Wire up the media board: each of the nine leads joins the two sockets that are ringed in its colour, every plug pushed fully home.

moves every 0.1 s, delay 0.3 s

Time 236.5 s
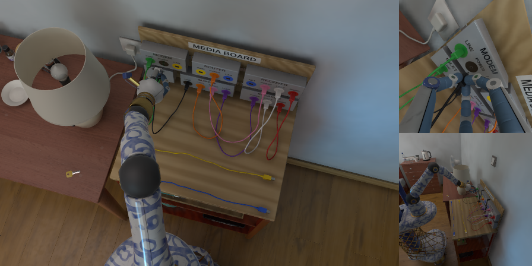C571 R470822415519553583592461503008t500485646i506503643m489508646e470732306

R501500502
R502500506499501500500
R503501508498502501500
R502501507497502501500
R502500507
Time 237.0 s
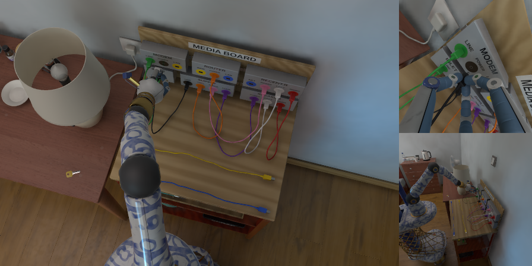C571 R470822415519553583592461503008t500485646i506503642m489508646e470732306

R502499508
R502500507
R502500506
R502500505
R502499505
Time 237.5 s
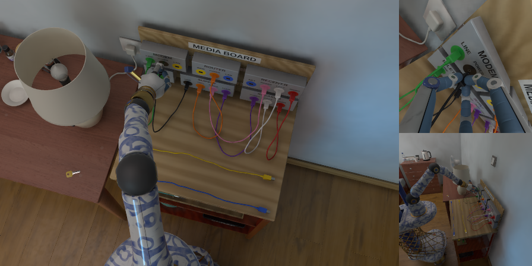C571 R471822419520556581593462503008t500485646i506503642m489508646e468735308

Rt500507497
Rt500508496i498499499m506491495
Rt500509496i496498499m508490495
Rt500510495i495497498m509489494
Rt499511495i495497497m510488493
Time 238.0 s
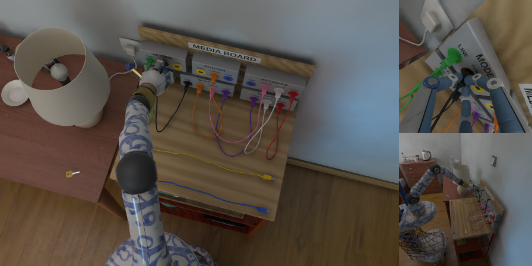C571 R471822421520556581593462503008t500485646i506503642m489508645e467736309

Rt499512493i493496495m512488491
Rt499510495i494497496m511490493
R501500500t500504498i498499499m505496497
R500500499t500499500i501500500m500501500
R500500499t500499500i502501501m499500500
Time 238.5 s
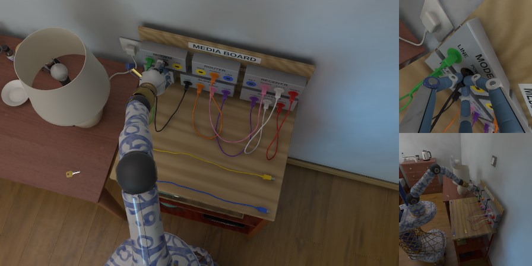C571 R471822422520556581593462503006t500485645i504502642m488507645e468736309

R500500499t500498500i503501501m498500500
R500500497501500499500t500498500i503502501m498500500
R499500494503500498500t500497500i503502500m498501499
R499501492505499497500m498501500
R498502492507499496500t500499500i505503501
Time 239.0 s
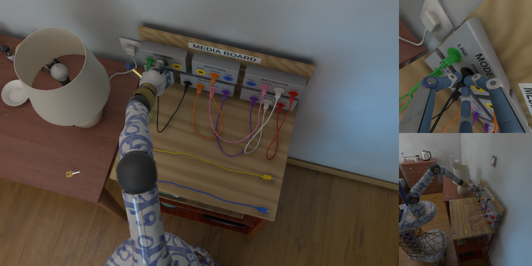C571 R471822421520556581593462503010t500484646i505503642m487509646e468736309

R497502492508499495500t500500501i507504503m498501501
R496502491508499495500t500499501i507504504
R498501494506499497500i506503503
hold
Ri503501501m499500500
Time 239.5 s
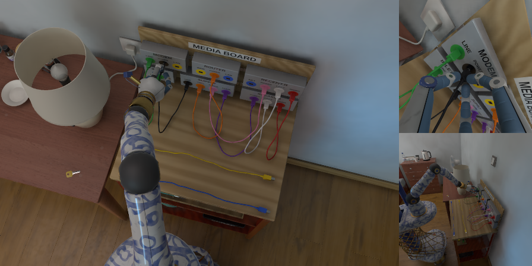C571 R471823418523546586590456500017t500481646i511506643m484510646e469735309

R500500500
Rt500502500i499500500m501499500
R500501500t500505500i496498500m504498500
R500502501499500499500
Rt500505500i496498500m504498500
Rt500505500i496498500m504498500
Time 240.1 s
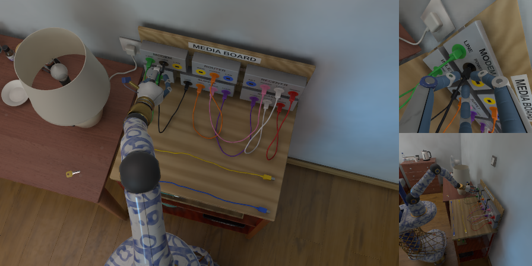C571 R470823416523541588589454498023t500480647i517509646m483510646e469736310

R501500500t500505500i496498500m504497500
R501500502t500504500i496498500m504497500
R501500504t500502499i497498499m503498499
R501499505t500505497i494496496m507496496
R502499506t500506497i493496496m508495496
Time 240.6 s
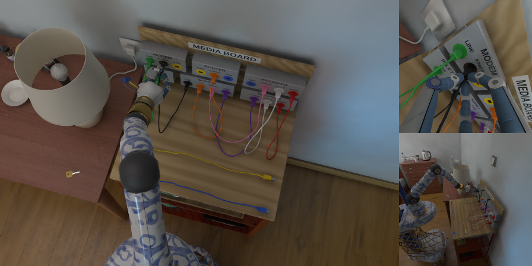C571 R470823417523541588588453499010t500488647i511507647m489507647e469736310

R502499507
R503498509
R503498510
R503499510
R504500511
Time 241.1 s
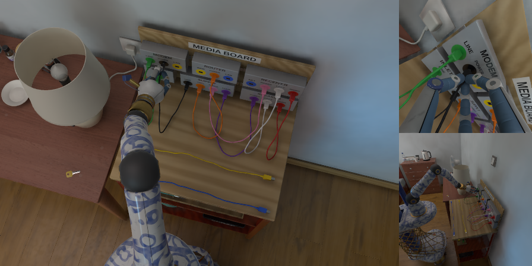C571 R471823418523542588589454499004t500490646i506504644m489505647e469737311

R504501512
R505501514
R505501515
R505501514501501500500
R505501514
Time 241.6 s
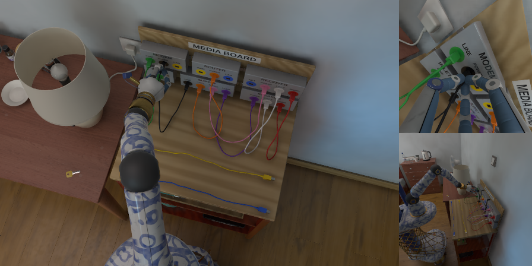C571 R471823420523542588589454499004t500490646i505504644m489506647e469738311

hold
Ri498498499m508496496
R504501510t500502500i499499500m503498499
R503501505t500499500i501500500m500500501
R502501501i501500500m499500500
R501501497t500498500i502501500m498501500
